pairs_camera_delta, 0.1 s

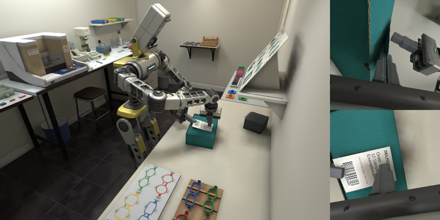R 258 81 1156, 10 72 68, 95 14 -29, 0. L 174 69 1200, 72 47 -52, 11 -81 -58, 0. Base. Camera 736, -2 -88 -48

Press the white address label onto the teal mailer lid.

R: position x=-1 y=+14 z=+8 rotation rx=+0.0 ry=+0.1 rz=-0.1 | L: position x=+0 y=+2 z=+1 rotation rx=+0.0 ry=+0.0 rz=+0.0 grip=-1 | base forward=+0 left=+0 turn_left=+0.0
